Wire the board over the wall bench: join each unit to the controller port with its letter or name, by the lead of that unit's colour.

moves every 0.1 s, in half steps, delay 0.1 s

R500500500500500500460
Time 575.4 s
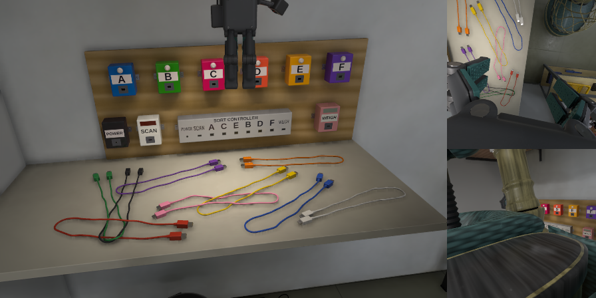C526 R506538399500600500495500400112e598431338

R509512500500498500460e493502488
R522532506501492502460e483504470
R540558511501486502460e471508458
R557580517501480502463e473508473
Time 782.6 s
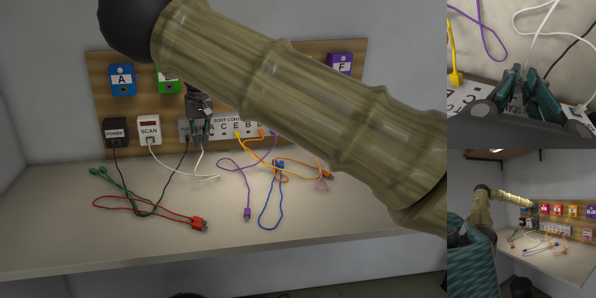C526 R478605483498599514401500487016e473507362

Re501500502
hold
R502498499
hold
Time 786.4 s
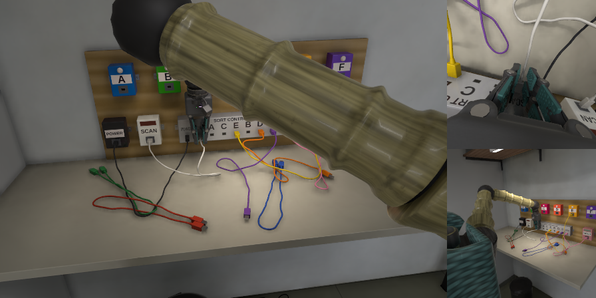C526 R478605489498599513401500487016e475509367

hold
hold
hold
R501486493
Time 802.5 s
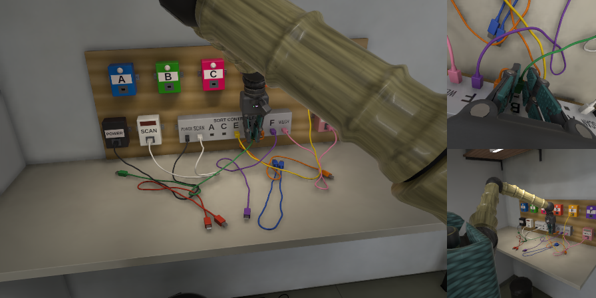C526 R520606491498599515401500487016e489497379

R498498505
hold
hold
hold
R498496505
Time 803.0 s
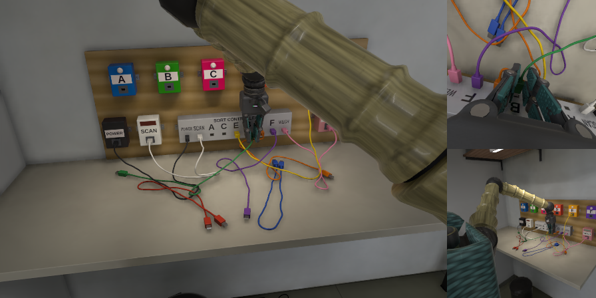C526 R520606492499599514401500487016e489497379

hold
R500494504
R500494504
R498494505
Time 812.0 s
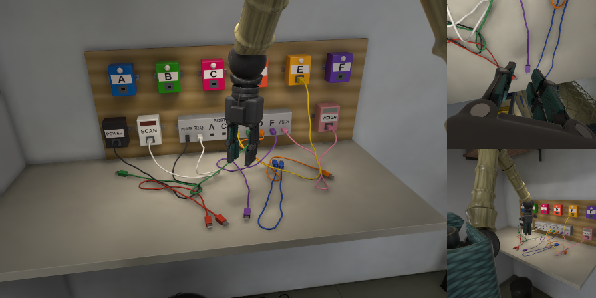C526 R507593428495599488593500464034e535445359

R451520462500424500500
R451520462500424500500e498510516
R452520464500426500500
R453518466500430500500e513510529
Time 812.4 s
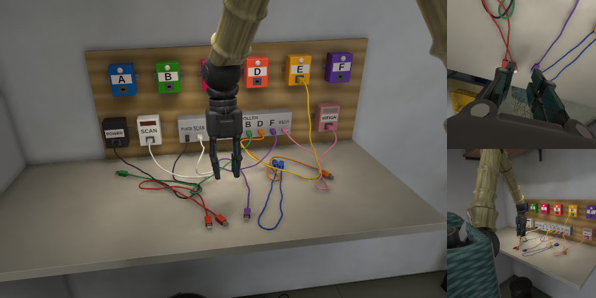C526 R496599419504599487596500527034e535447362

R458516468500438500500e534512548
R471512478500452500500e537512550
R481508486500470500500e528510536
R491502493500486500500e514506518
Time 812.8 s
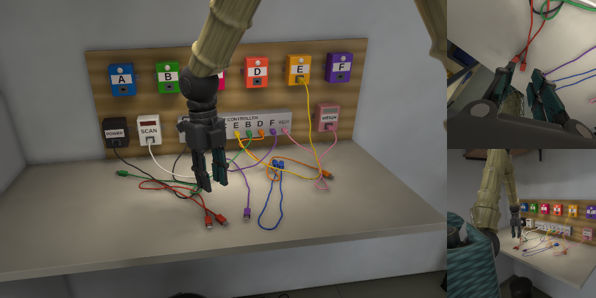C526 R489601414509599490581499559034e540449370

Re505502507
R499498498
hold
hold
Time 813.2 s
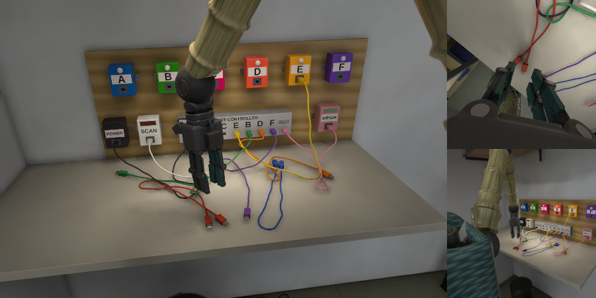C526 R488602413509599490579499562034e541450372

hold
R502498499
hold
R503500501
R503500501
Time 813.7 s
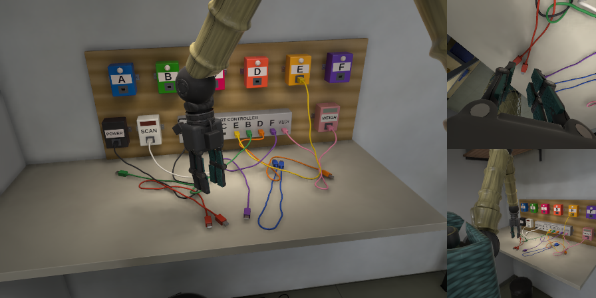C526 R488602413509599490579499562034e541450372

hold
hold
R508514492500500500492
R518532486
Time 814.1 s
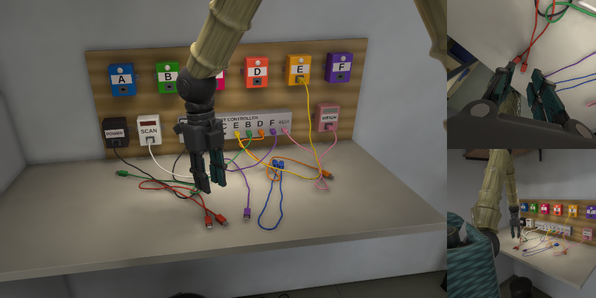C526 R489602414509599490579499562034e542450372

R529550481498500501500e512516532
R534560477e514522542
R532562478e499522533
R526558480501498502500e484522524
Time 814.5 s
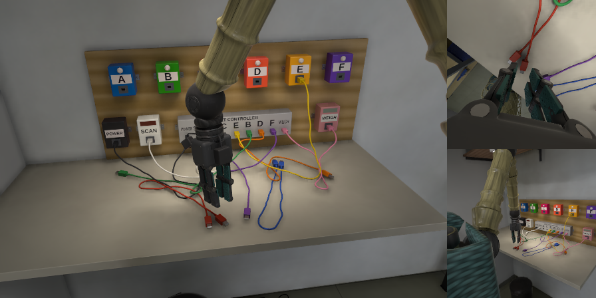C526 R494612410509599489579500562026e543453378

R515548485e483522521
R508538494500500500500e490524526
R500528504e499524529
R492520512e501520528
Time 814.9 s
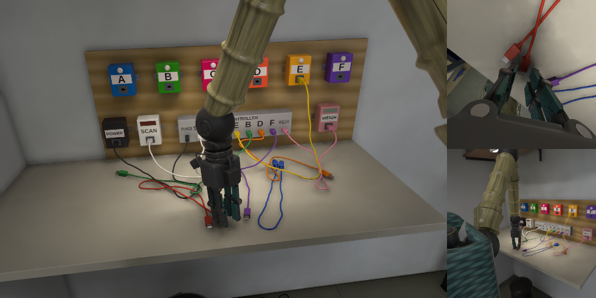C526 R498623407508599489578500562026e540458383

R486510517
R481500521
R481498521
R481498521
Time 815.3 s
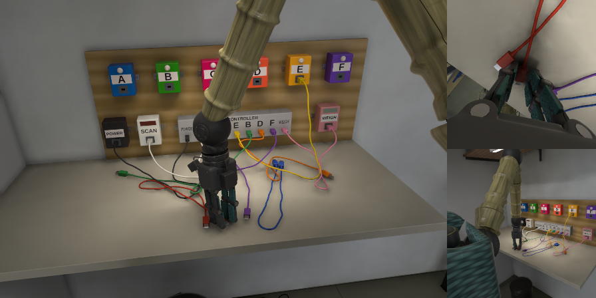C526 R495625412508599489578500562026e539462389

R483500521
R486502519
R493502509
hold
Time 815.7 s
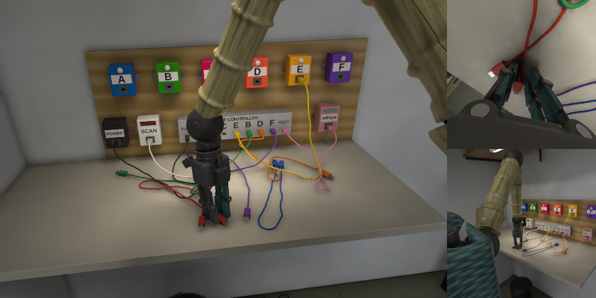C526 R492626415508599489578500562026e538464390

hold
hold
hold
hold
R499500498
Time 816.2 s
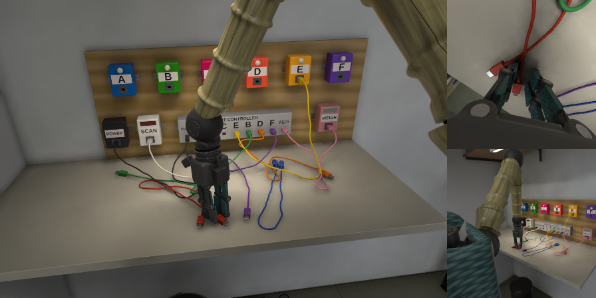C526 R491626416508599489578500562026e538464390

R497500499
hold
hold
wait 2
R499500498500500500474
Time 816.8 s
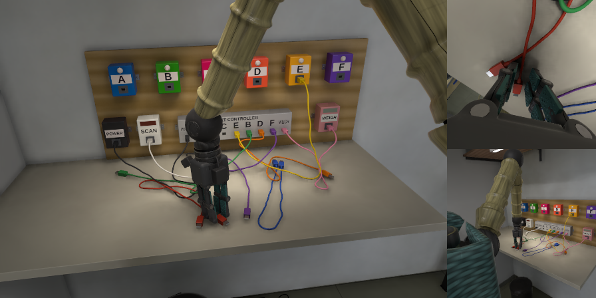C526 R491626416508599489578500562026e538464390

hold
hold
hold
R502486499
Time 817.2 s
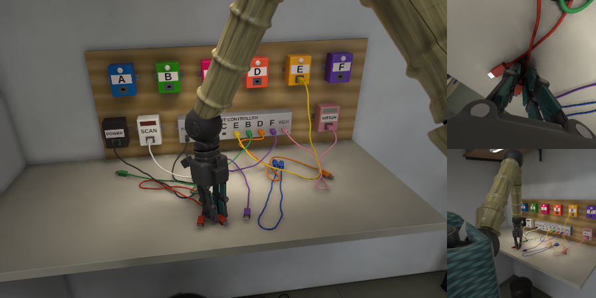C526 R491626416508599489578500562016e538464390

R502462499
R503436503500506500500
R508418508500514500500e541456463
R512414519500530500500
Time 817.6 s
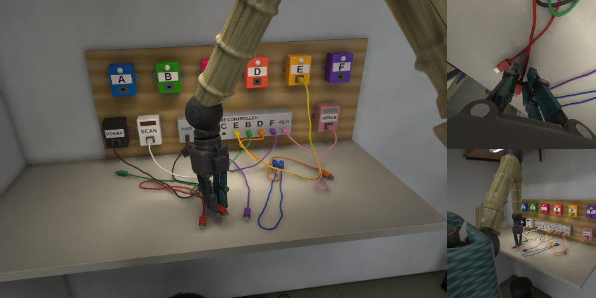C526 R491616417508599489581500559016e542460388

R518418531500550500500
R523430538499564498500
R525446542499572498500
R522464541500578500500e499482472
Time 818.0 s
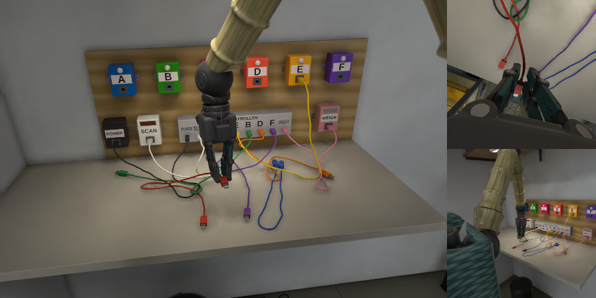C526 R496599425502599486599500517016e552450378

R521478539500580500500e472486466
R521486539500578500500e448492461
R518488538500578500500e431496456
R518490538500578500500e436502462
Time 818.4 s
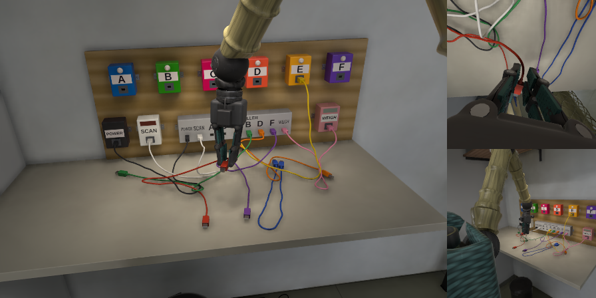C526 R500595433495599487594500465016e547448373

R518490538502578499500e452504475
R521492539500578500500e462506482
R521492539500578500500
R514492538500578500500
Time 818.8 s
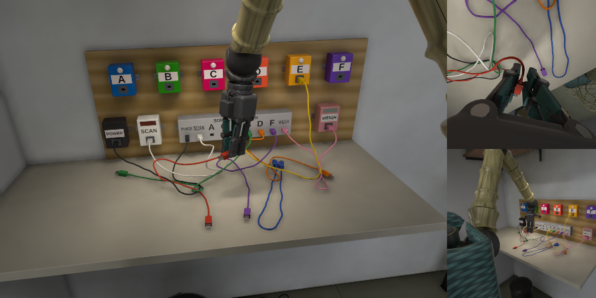C526 R504593441488599492557500418016e536449366

R509494535500578500500e446516482
R507496536500578500500
R503498538501578497500
R499500538499580498500e427534482
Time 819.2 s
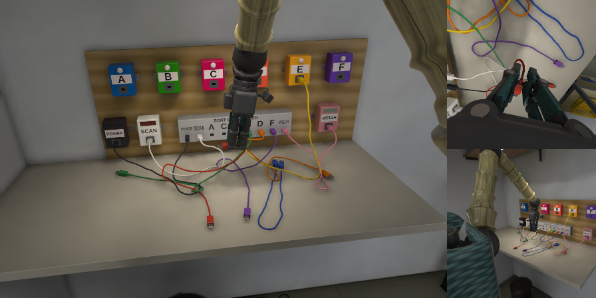C526 R506592450486599500502500400016e525452363

R494502537500580500500e423540483
R492502536501578502500e435536487
R494500535502578499500e438540488
R495502535500578500500e431550486
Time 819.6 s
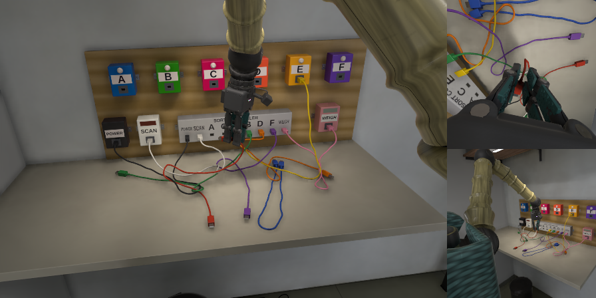C526 R505593459489599508439500421016e506462359

R494502535500580500500e424560485
R490506543500576500500e426568495
R490512557502568499500e436574514
R488526568500556500500e450578537
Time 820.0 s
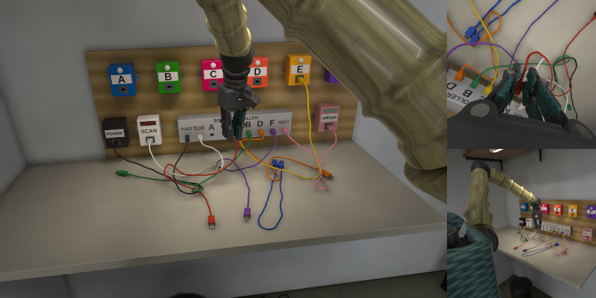C526 R503594467494599512408500460016e494472357

R488544577500542500500e467580556
R488552568501526502500e483568557
R493550544503512501500e493548544
R498532520e499526527
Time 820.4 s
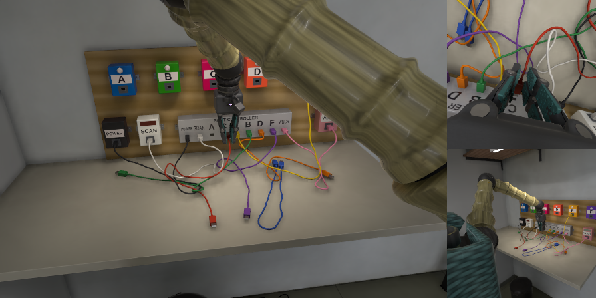C526 R500603483498599513401500487016e486489367

R501510506
R500496500
R499494498
R499496498500500500500
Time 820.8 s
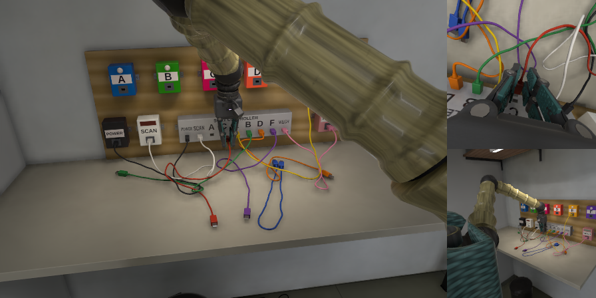C526 R500606485498599514401500487016e486492370

hold
hold
hold
hold
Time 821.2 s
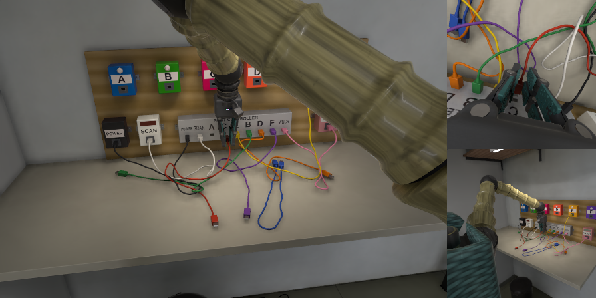C526 R500606485498599514401500487016e486493371

R500496496
hold
R500498500
R498502505504500500500
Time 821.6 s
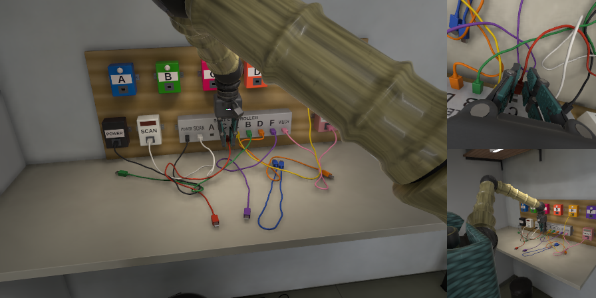C526 R500606485498599514401500487016e486493371

R497502508507500501500
R497500508507500501500
R497498508
R499498507503500501500
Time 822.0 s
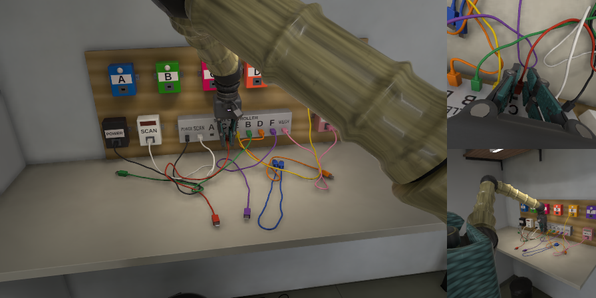C526 R499607487498598518401500487016e486493371

R500500509
R500500509
R499498507
R500498509
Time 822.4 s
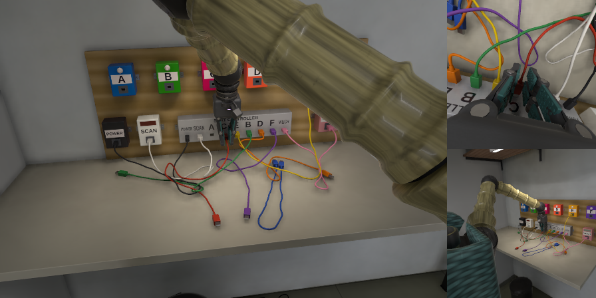C526 R499607489497598518401500487016e486494372

R498498512
R499500513
R498500516
R499500518
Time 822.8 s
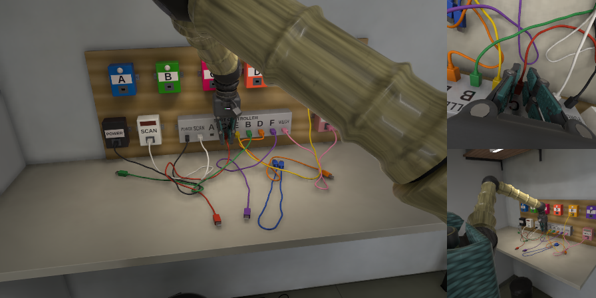C526 R499607490497598517401500487016e487494374

R498500520e496512506
R497500523e497512508
R496500526
R498500525
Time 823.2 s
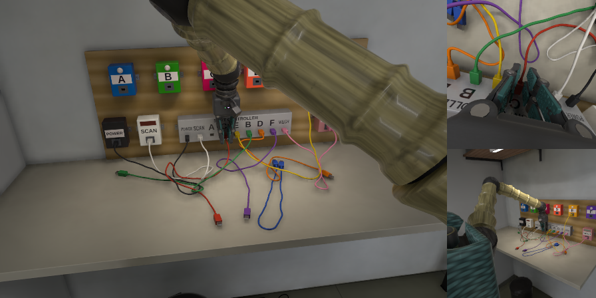C526 R498606491498599516401500487016e487496375

R501502502504500500500
hold
hold
hold
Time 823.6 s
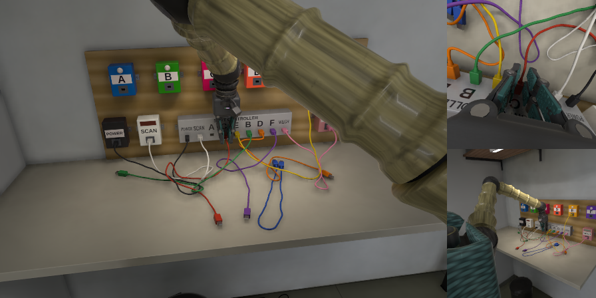C526 R498607491497598517401500487016e487495374

hold
hold
R503500501503500501500
R502500499
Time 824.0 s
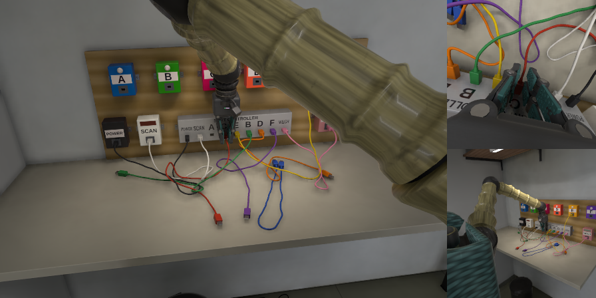C526 R498607491497598517401500487016e487496374

hold
hold
R502500499502500499517
hold
hold
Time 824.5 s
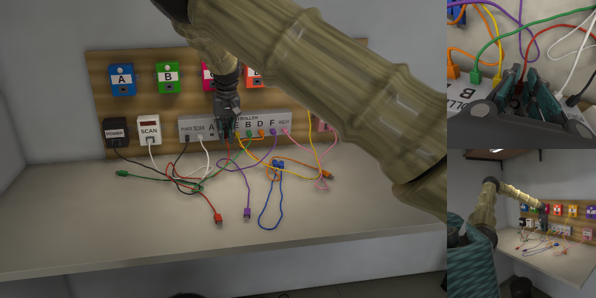C526 R499607491498598518401500487022e486495374

hold
R499486494
R502468488
R503450481e500474474
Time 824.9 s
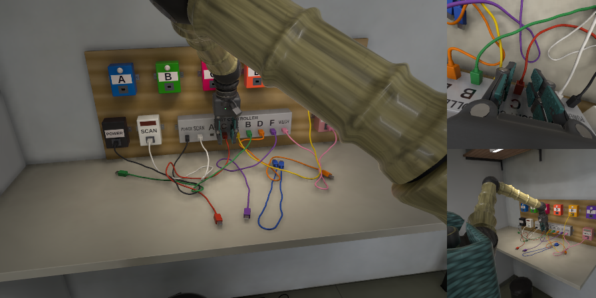C526 R499606491498598518401500487033e486495373

R505440476e499470468
R505438467500504500500e498468460
R511440456500512500500e491470449
R522456436500528500500e478478433
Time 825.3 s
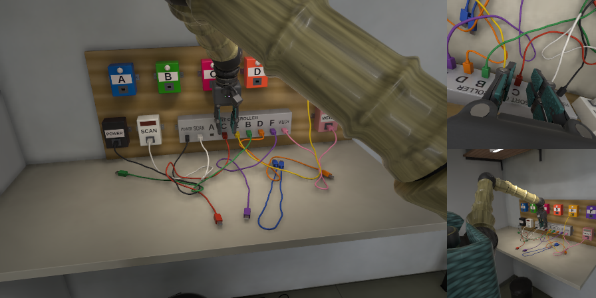C526 R500593485498598519401500490033e486486363

R535476409500546500500e462492416
R542492390500560500500e452508405
R548498384497566499500e450520404
R552500393497570499500e453528416
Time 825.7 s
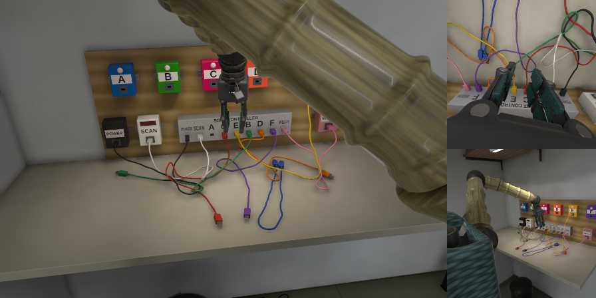C526 R506588468503598519402499519033e480485349

R560502411497574499500e457536436
R564506431497576499500e462544462
R567508449497576499500e468548487
R570508465497576499500e475548508
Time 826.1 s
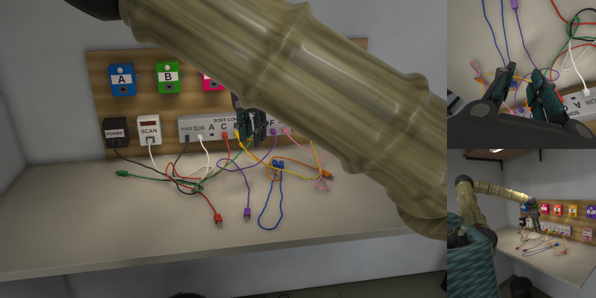C526 R519588449511598515426499567033e471492334

R573510477498578501500e481548528
R574510485500578500500e488548542
R575510492499576498500e494544551
R573510497498576501500e498544562
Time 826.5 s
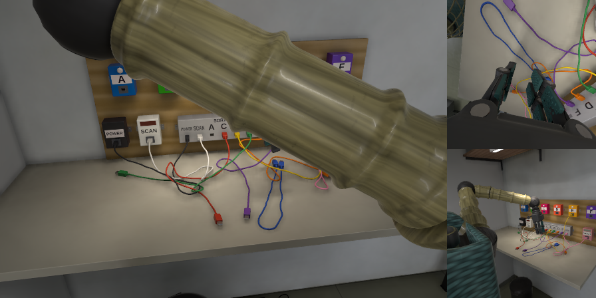C526 R534590443517598506474499597033e467501339

R574512499499576503500
R574516505501574502500
R572520510501574502500e520532581
R571524519502574504500e527534588
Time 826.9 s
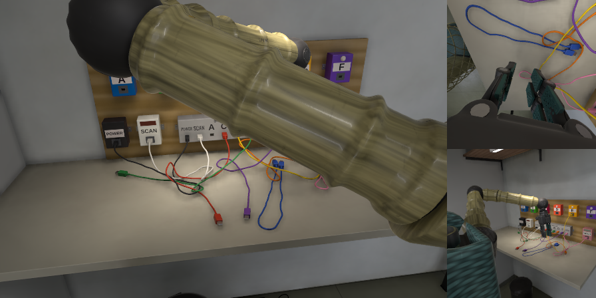C526 R550593444516599496531499595033e468509353

R571530528505574507500e536532593
R572534534508574508500e542528593
R569536540508572508500e545526589
R558532538509560505500e541524574
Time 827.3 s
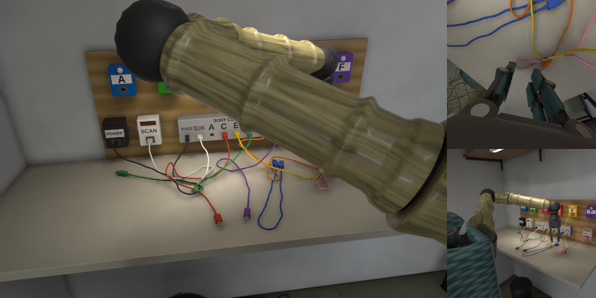C526 R567600451506599492581500558033e478517378

R542522527508544503500e530516550
R523512514504526500500e516510526
Re507506510
R501496497502502499500
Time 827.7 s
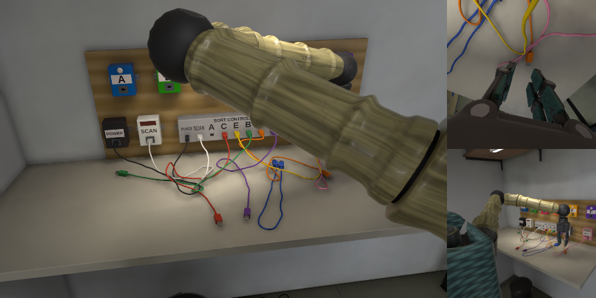C526 R575605457502600494594500533033e482520385

hold
R499498498
hold
hold
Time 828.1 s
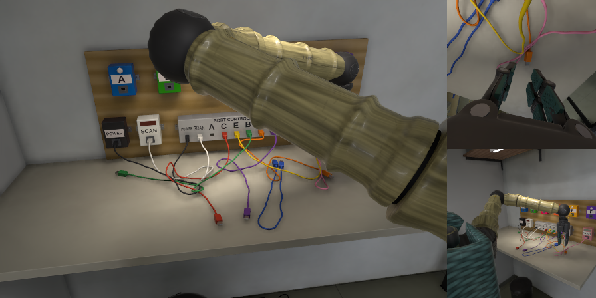C526 R575605456502600495595499532033e482520385

hold
hold
R498496496
hold
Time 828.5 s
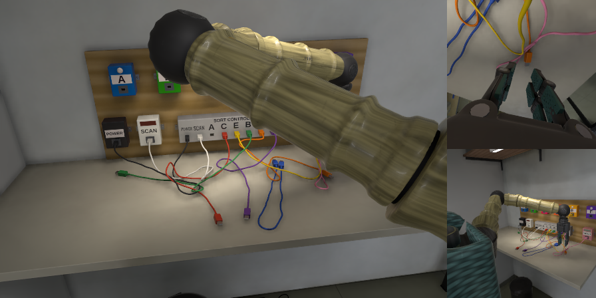C526 R575605456503600495595499533033e482520385

hold
hold
R508518494500492500497
R515538494498484501500
